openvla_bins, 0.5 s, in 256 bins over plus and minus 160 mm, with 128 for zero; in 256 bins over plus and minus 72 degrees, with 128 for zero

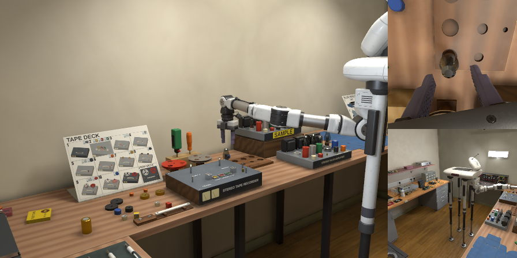R 188 70 1926, 4 98 21, 76 10 -64, 51. Base. Camera 610, -3 -98 -21

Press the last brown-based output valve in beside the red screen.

122 133 129 128 129 128 118 128 128 128
